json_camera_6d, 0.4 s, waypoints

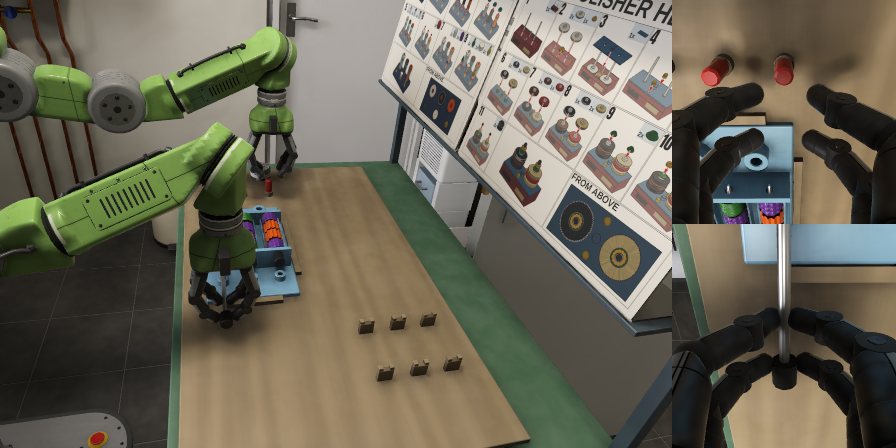R -174 128 749, -9 83 55, 96 -7 27, 3, tips 19 -8 147, 18 10 146, -18 15 147, -18 -15 147. L -147 -124 1072, -9 85 51, 97 -3 22, 28, tips 18 22 147, 18 -22 146, -18 -22 147, -18 22 146. Base. Camera 582, 9 -83 -54
{"right": {"position": [-0.174, 0.128, 0.749], "rotation": [-0.262, -0.549, 0.794, 0.960, -0.068, 0.270], "gripper": 0.003, "thumb": [0.019, -0.008, 0.147], "index": [0.018, 0.010, 0.146], "middle": [-0.018, 0.015, 0.147], "ring": [-0.018, -0.015, 0.147]}, "left": {"position": [-0.147, -0.124, 1.072], "rotation": [-0.203, -0.520, 0.829, 0.975, -0.030, 0.220], "gripper": 0.028, "thumb": [0.018, 0.022, 0.147], "index": [0.018, -0.022, 0.146], "middle": [-0.018, -0.022, 0.147], "ring": [-0.018, 0.022, 0.146]}, "base": [0.000, 0.000, 0.000]}

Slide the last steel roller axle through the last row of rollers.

{"right": {"position": [-0.179, 0.113, 0.769], "rotation": [-0.262, -0.550, 0.793, 0.960, -0.068, 0.270], "gripper": 0.000, "thumb": [0.019, 0.002, 0.142], "index": [0.018, -0.005, 0.140], "middle": [-0.018, -0.001, 0.141], "ring": [-0.018, 0.001, 0.140]}, "left": {"position": [-0.150, -0.122, 1.077], "rotation": [-0.243, -0.548, 0.800, 0.966, -0.057, 0.254], "gripper": 0.028, "thumb": [0.018, 0.022, 0.147], "index": [0.018, -0.022, 0.146], "middle": [-0.018, -0.022, 0.146], "ring": [-0.018, 0.022, 0.147]}, "base": [0.000, 0.000, 0.000]}
